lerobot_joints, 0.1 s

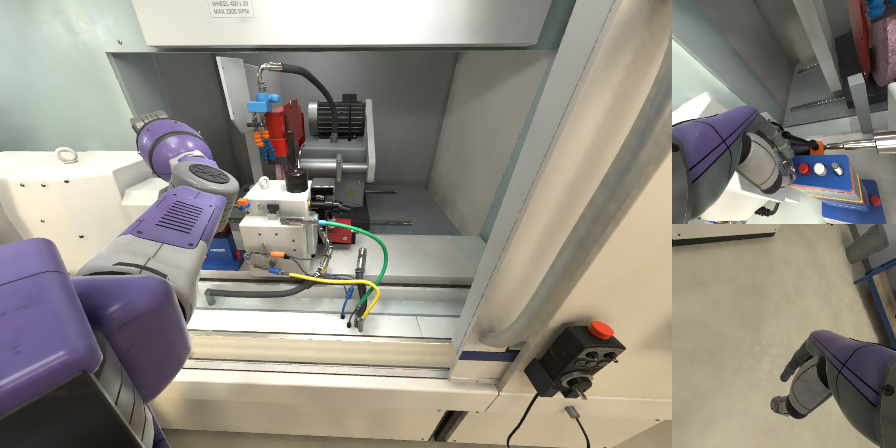R joints -26 11 12 86 -5 -51 33, 59 -372 640, -48 4 -88, 68 -62 -39, 13, tips 14 27 125, 15 67 125, 6 43 74, -10 40 66. L joints 91 44 65 45 -53 -71 -20, 319 795 1181, 0 1 -100, -42 -91 -1, 13, tips 15 -32 123, 24 -59 125, 6 -60 125, -10 -43 55. Torso joints 539. Base. Head 37 31. Camera 75 54 1457, 68 52 -52, 60 -80 0
{"right_j1.pos": -25.9, "right_j2.pos": 10.9, "right_j3.pos": 12.2, "right_j4.pos": 85.7, "right_j5.pos": -5.4, "right_j6.pos": -51.4, "right_j7.pos": 33.2, "right_grip.pos": 14, "right_thumb_x.pos": 14.4, "right_thumb_y.pos": 27.0, "right_thumb_z.pos": 124.6, "right_index_x.pos": 15.1, "right_index_y.pos": 66.7, "right_index_z.pos": 125.4, "right_middle_x.pos": 6.2, "right_middle_y.pos": 43.5, "right_middle_z.pos": 74.2, "right_ring_x.pos": -9.8, "right_ring_y.pos": 40.2, "right_ring_z.pos": 65.6, "left_j1.pos": 91.3, "left_j2.pos": 44.3, "left_j3.pos": 65.1, "left_j4.pos": 45.0, "left_j5.pos": -53.4, "left_j6.pos": -71.4, "left_j7.pos": -19.6, "left_grip.pos": 13, "left_thumb_x.pos": 14.7, "left_thumb_y.pos": -31.6, "left_thumb_z.pos": 123.4, "left_index_x.pos": 23.5, "left_index_y.pos": -58.8, "left_index_z.pos": 125.4, "left_middle_x.pos": 5.5, "left_middle_y.pos": -59.7, "left_middle_z.pos": 125.2, "left_ring_x.pos": -9.9, "left_ring_y.pos": -43.1, "left_ring_z.pos": 55.3, "t1.pos": 539.4, "forward.pos": 0.0, "left.pos": 0.0, "turn_left.pos": 0.0, "pan.pos": 37.2, "tilt.pos": 31.4}

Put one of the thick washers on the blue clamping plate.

{"right_j1.pos": -25.9, "right_j2.pos": 10.9, "right_j3.pos": 12.2, "right_j4.pos": 85.7, "right_j5.pos": -5.4, "right_j6.pos": -51.4, "right_j7.pos": 33.2, "right_grip.pos": 13, "right_thumb_x.pos": 14.5, "right_thumb_y.pos": 27.5, "right_thumb_z.pos": 124.1, "right_index_x.pos": 14.9, "right_index_y.pos": 65.8, "right_index_z.pos": 124.9, "right_middle_x.pos": 6.3, "right_middle_y.pos": 43.2, "right_middle_z.pos": 74.0, "right_ring_x.pos": -9.8, "right_ring_y.pos": 40.2, "right_ring_z.pos": 65.7, "left_j1.pos": 91.1, "left_j2.pos": 44.5, "left_j3.pos": 65.3, "left_j4.pos": 44.8, "left_j5.pos": -53.3, "left_j6.pos": -71.3, "left_j7.pos": -19.5, "left_grip.pos": 0, "left_thumb_x.pos": 15.3, "left_thumb_y.pos": -43.3, "left_thumb_z.pos": 119.9, "left_index_x.pos": 22.4, "left_index_y.pos": -52.7, "left_index_z.pos": 123.3, "left_middle_x.pos": 6.3, "left_middle_y.pos": -53.4, "left_middle_z.pos": 123.0, "left_ring_x.pos": -9.8, "left_ring_y.pos": -42.3, "left_ring_z.pos": 55.9, "t1.pos": 539.3, "forward.pos": 0.0, "left.pos": 0.0, "turn_left.pos": 0.0, "pan.pos": 37.2, "tilt.pos": 31.4}
